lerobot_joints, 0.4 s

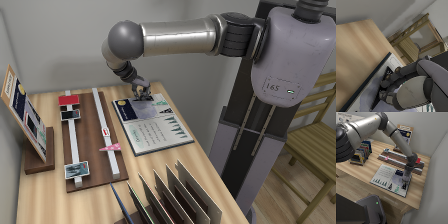R joints 92 48 -55 102 -129 54 -77, -29 -457 28, 0 0 -100, -68 74 0, 4, tips 13 31 104, 20 47 105, 5 48 105, -8 34 55. Torso joints 836. Base. Camera 764 -127 623, -77 -20 -61, -33 94 11
{"j1.pos": 91.9, "j2.pos": 47.9, "j3.pos": -55.3, "j4.pos": 102.2, "j5.pos": -128.7, "j6.pos": 54.0, "j7.pos": -76.7, "grip.pos": 5, "thumb_x.pos": 12.9, "thumb_y.pos": 30.9, "thumb_z.pos": 104.2, "index_x.pos": 20.5, "index_y.pos": 47.3, "index_z.pos": 105.2, "middle_x.pos": 5.0, "middle_y.pos": 47.7, "middle_z.pos": 105.1, "ring_x.pos": -8.4, "ring_y.pos": 33.9, "ring_z.pos": 55.1, "t1.pos": 835.9, "forward.pos": 0.0, "left.pos": 0.0, "turn_left.pos": 0.0}

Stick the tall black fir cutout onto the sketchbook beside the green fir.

{"j1.pos": 91.2, "j2.pos": 48.2, "j3.pos": -54.3, "j4.pos": 101.2, "j5.pos": -128.8, "j6.pos": 54.1, "j7.pos": -76.0, "grip.pos": 5, "thumb_x.pos": 12.8, "thumb_y.pos": 31.2, "thumb_z.pos": 103.9, "index_x.pos": 19.5, "index_y.pos": 47.3, "index_z.pos": 105.2, "middle_x.pos": 5.5, "middle_y.pos": 47.9, "middle_z.pos": 105.3, "ring_x.pos": -8.4, "ring_y.pos": 33.9, "ring_z.pos": 55.0, "t1.pos": 835.8, "forward.pos": 0.0, "left.pos": 0.0, "turn_left.pos": 0.0}
